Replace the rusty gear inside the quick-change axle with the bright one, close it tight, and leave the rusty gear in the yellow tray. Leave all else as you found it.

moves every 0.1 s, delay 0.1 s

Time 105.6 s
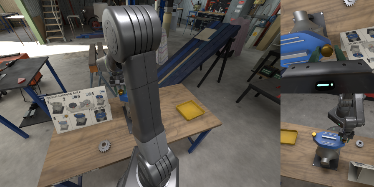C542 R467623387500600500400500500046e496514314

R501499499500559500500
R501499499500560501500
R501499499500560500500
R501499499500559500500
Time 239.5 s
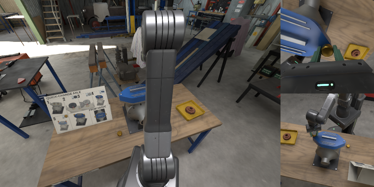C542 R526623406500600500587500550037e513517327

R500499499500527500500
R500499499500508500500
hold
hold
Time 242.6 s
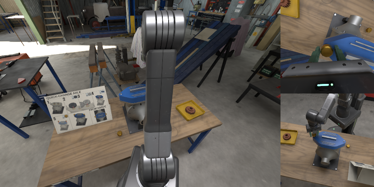C542 R526622406500600500442500419046e514517327

R501499499500446500500
R500499499500446500500
R500499499500445500500
R500499499501445500500
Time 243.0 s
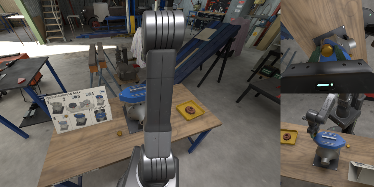C542 R526623406500600500520500402046e514517328

R500499499501445500500
R500499498500454500500
R500500499500475500500
hold
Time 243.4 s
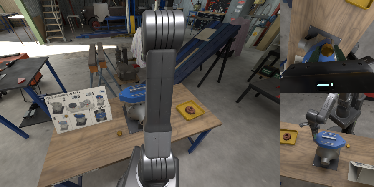C542 R526622406500600500580500440046e514517327

hold
R501499499500500500460
R501499499500500500460
R500499499500500500460
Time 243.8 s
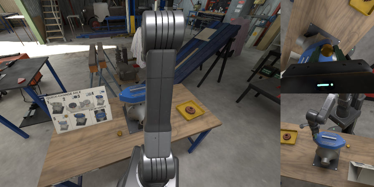C542 R526623407500600500581500442046e514517327

hold
R500499498500500500490
R500499498500500500490
R500499498500500500490
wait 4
R500499498500523500500
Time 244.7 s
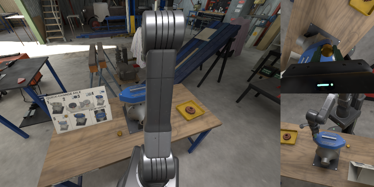C542 R526623406500600500581500442037e514517327

R500499498500546500500
R500499498500554500500
R500499498500554500500
R500499498500555500500
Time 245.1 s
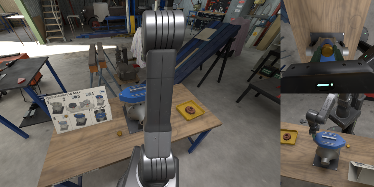C542 R526623406500600500521500402037e514517327

R500499498500555500500
R500499498500555500500
R500499498500555500500
R500499498500555500500
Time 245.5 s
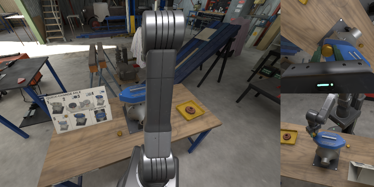C542 R526623406500600500442500418037e514517327

R500499498500554500500
R500499498500554500500
R500499498500555500500
R500499498500555500500
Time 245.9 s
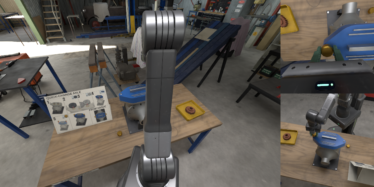C542 R526623406500600500401500486037e514517327

R500499498500555500500
R500499498500554500500
R500499498500554500500
R500499498500555500500
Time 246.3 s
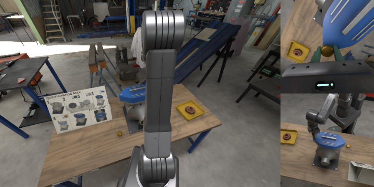C542 R526623407500600500422500563037e514517327

R500499498500555500500
R500499498500554500500
R500499498500554500500
R500499498500555500500
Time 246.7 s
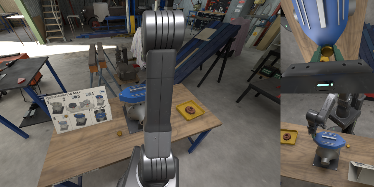C542 R526623406500600500493500600037e514517327

R500499498500553500500
R500499498500543500500
R500499498500532500500
R500499498500527500500
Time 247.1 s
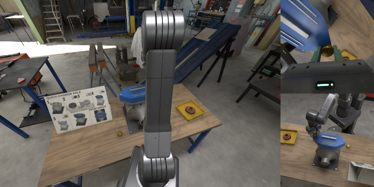C542 R526623406500600500555500584037e514517327

R500499498500527500500
R500499498500527500500
R500499498500526500500
R500499498500517500500
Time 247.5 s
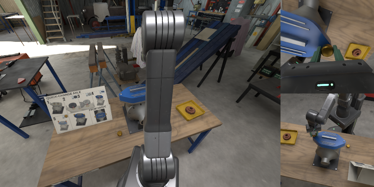C542 R526623406500600500581500559038e513517327

R500499498500508500500
hold
hold
R499499499500502500519
hold
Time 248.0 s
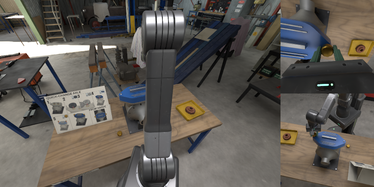C542 R526623406500600500584500554037e513517327

hold
R500499499
R501497499
R501485499
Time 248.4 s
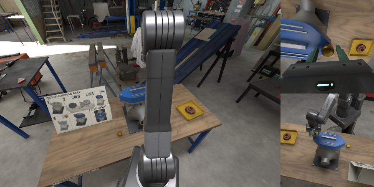C542 R526623406500600500585500553056e514517327

R499472496500498500500
R494468478500490500500
R489471459500480500500
R484480445500473500500
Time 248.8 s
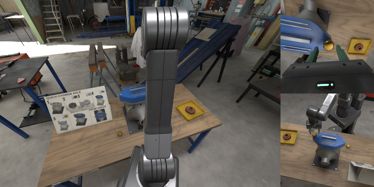C542 R524612400500600500579500561056e513512314

R479490440500469500500
R474498441499466500500
R469503444499464500500
R464511451499463501500
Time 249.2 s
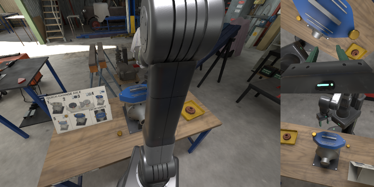C542 R514608376501600501542499591056e514508290

R460518458499462501500
R457526468499461500500
R457532476499461500500
R458537483499462501500
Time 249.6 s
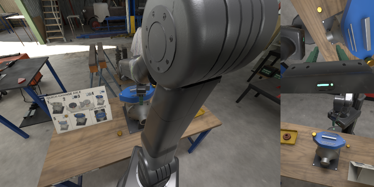C542 R497617360501600501485500599056e515508285

R460541487500462501500
R462545490500461501500
R464548493499461501500
R465551495499462501500
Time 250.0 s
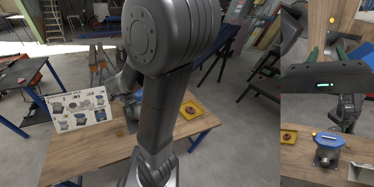C542 R480635354501600500434500575056e504510298

R467554496500462501500
R470557496500463501500
R474560497500465501500
R480561498500469501500
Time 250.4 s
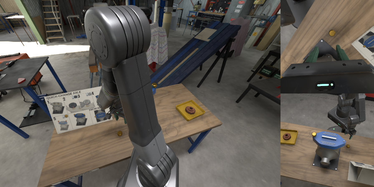C542 R467659352501600500404501528056e480519316

R486558499500473501500
R493549499500480501500
R498537499500487501500
R500520499
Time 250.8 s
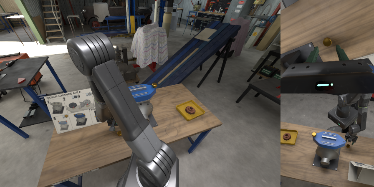C542 R462682351500600500400500493056e462535330

R500506500501498500500
hold
R501499499500500500500
hold
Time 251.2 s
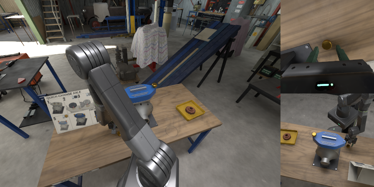C542 R461685351500600500401500489056e461536331

hold
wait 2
R501500500
R501500501
hold
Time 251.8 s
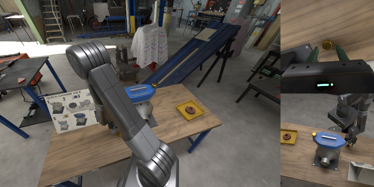C542 R461685352500600500401500489056e461536331

hold
hold
R501507499
R501515499
R500519500
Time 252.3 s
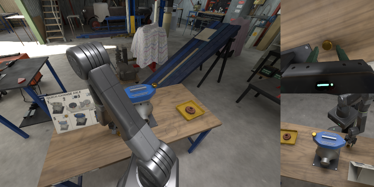C542 R462688352500600500401500489056e458539333

R500519500
R501516500
R501512499
R501506499
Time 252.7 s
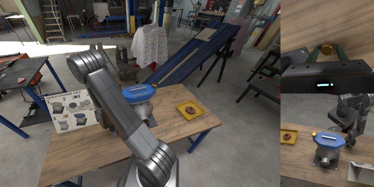C542 R462696351500600500401500489056e454546337

hold
hold
R501500500500500500460
R501500500500500500460
R501500499500500500460
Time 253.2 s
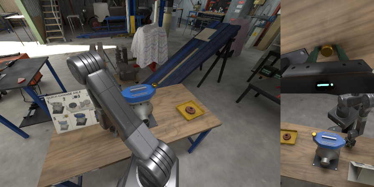C542 R462696352500600500401500489046e453546337

R500499499500500500460
R500499499500500500490
R501499500500500500490
R501499500500500500490
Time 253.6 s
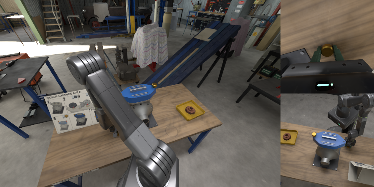C542 R462696351500600500401500489037e453546337

hold
hold
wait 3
R501492499
R501482500500498500500
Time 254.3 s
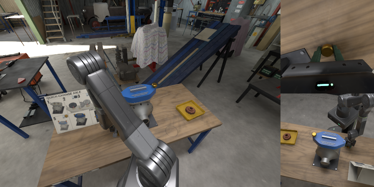C542 R462695351500600500401500489037e454545337

R501467500500487500500
R501455501500475500500
R501450502500468501500
R501451503500464500500
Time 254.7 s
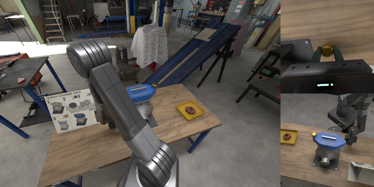C542 R462678352500600500409500458037e467530327

R501454504500463500500
R501457505500463500500
R502459506500463500500
R502460506500463499500
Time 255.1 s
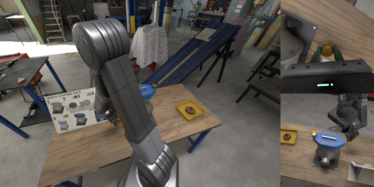C542 R462659354499600500446500416037e482518315

R502462506500463499500
R501463507500463500500
R502464507500463500500
R502464507500463500500
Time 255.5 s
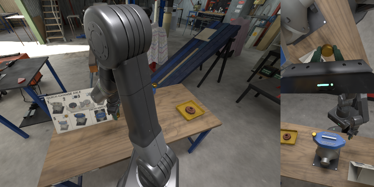C542 R462642357500600500499500400037e493513306

R502464508500463500500
R502465508500463500500
R503465509500462500500
R503464511500462500500
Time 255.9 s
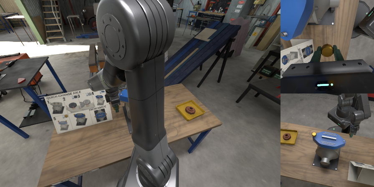C542 R463627361500600500553500415037e501510299

R503464513500463500500
R503465514500463500500
R504466518500463500500
R504468523500463500500
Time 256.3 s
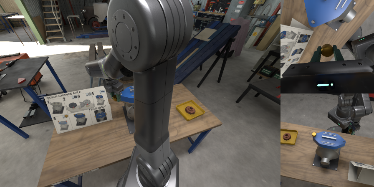C542 R464612368500600500590500456037e505509297

R506478532500463500500
R507491538500463500500
R507511537500464500500
R506526530501467500500
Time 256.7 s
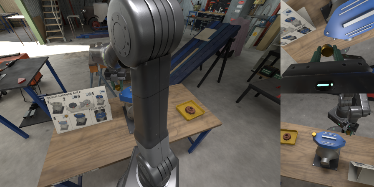C542 R467608383500600499599500510037e501511306

R504530517501476500500
R502525506501486500500
R501514500501494501500
R501504498500498501500
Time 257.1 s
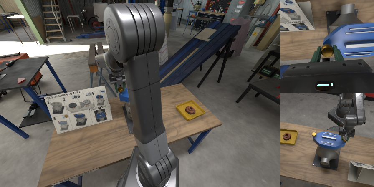C542 R468619387500600500594500534037e497514313

hold
hold
R500501499
R500504499
R500505499
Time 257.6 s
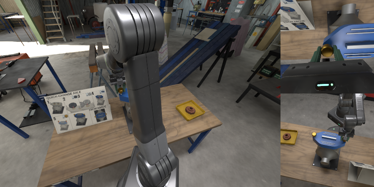C542 R467619387500600500594500535037e497514313

R500504499
R501503499
R500503499500504500500
R500501500500525500500
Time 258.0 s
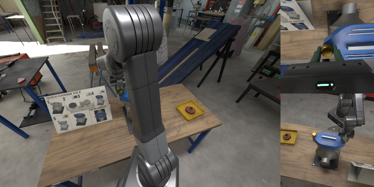C542 R467621387500600500594500534037e496514314

R500500500500547500500
R500500500500558500500
R500500500500560500500
R500500500500560500500
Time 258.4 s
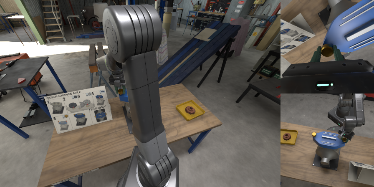C542 R467621387500600500594500467037e496514314

R500500500500560500500
R500500500500560500500
R500500499500560500500
R500500499500561500500
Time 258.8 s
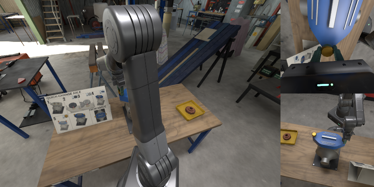C542 R467622387500600500533500406037e496514314

R500500499500560500500
R500500499500559500500
R500500499500560500500
R500500499500560500500
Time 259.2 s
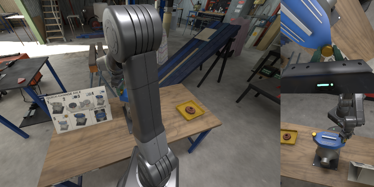C542 R467622387500600500446500416037e496514314

R500500499500559500500
R500500499500559500500
R500500499500560500500
R500500499500560500500
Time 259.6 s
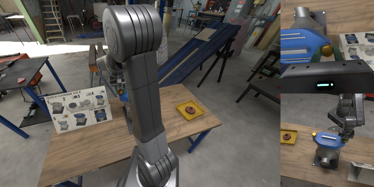C542 R467622387500600500401500489037e496514314

R500500499500559500500
R500500499500559500500
R500500499500560500500
R499500499500560500500
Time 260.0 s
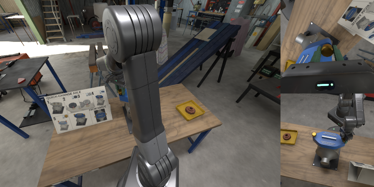C542 R467622387500600500430500571037e496514314

R499500499500560500500
R499500499500559501500
R499500499500559501500
R499500499500560500500
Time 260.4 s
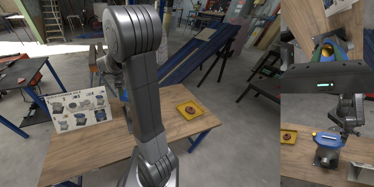C542 R467622387500600500511500599037e496514314

R499500499500556500500
R499500499500535500500
hold
hold
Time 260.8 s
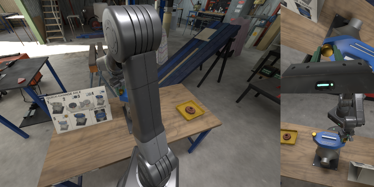C542 R467622387500600500569500572037e496514314

hold
R500499499500500500500
hold
hold
hold
R501499499500500500500
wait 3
R500499499500500500510
R500499499500500500509
hold
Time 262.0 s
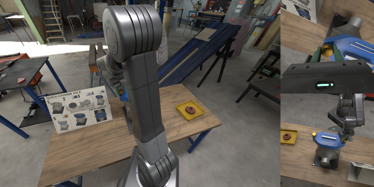C542 R467622387500600500570500572037e496514314

hold
hold
hold
R501500499500494500500
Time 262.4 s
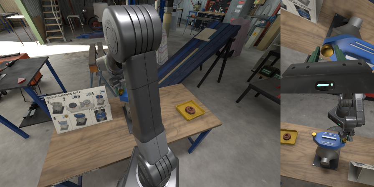C542 R467622387500600500570500572046e496514314

R501500500500472500500
R500501500500451501500
R500500499500442501500
R501500499500441500500
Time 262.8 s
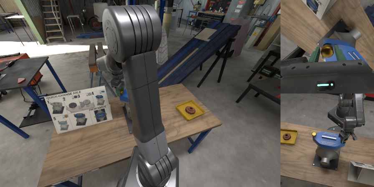C542 R467622387500600500515500599046e496514314

R501499499500441500500
R501499499500440500500
R501499499500440500500
R501499499500441500500
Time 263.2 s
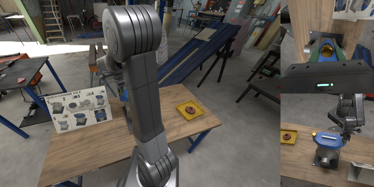C542 R467622387500600500432500573046e496514314

R501499500500441500500
R501499500500441501500
R501500499500441500500
R501500499500440500500
